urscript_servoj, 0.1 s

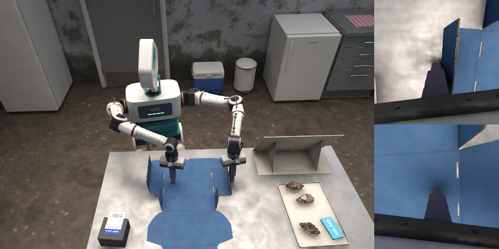R joints 111 -4 -114 67 -68 75 -94, 525 45 16, 14 -2 -99, -36 -93 -3, 0. L joints 109 50 -111 75 101 -79 25, 575 368 22, 14 -1 -99, 5 -100 2, 0. Torso joints 204. Base. Camera 1539 -30 1333, -74 12 -66, 18 98 -2
servoj([1.9327, -0.0632, -1.9834, 1.1697, -1.1911, 1.3042, -1.6403]) # right
rq_move(255) # right
servoj([1.8987, 0.8741, -1.9428, 1.3091, 1.7581, -1.3769, 0.4442]) # left
rq_move(255) # left
set_torso([0.204])
set_base([0.000, 0.000, 0.0000])

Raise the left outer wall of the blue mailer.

servoj([1.9181, -0.0663, -1.9931, 1.1704, -1.1978, 1.2882, -1.6378]) # right
servoj([1.9266, 0.8569, -1.9209, 1.3098, 1.7772, -1.4214, 0.4587]) # left
set_base([0.000, 0.000, -0.0003])
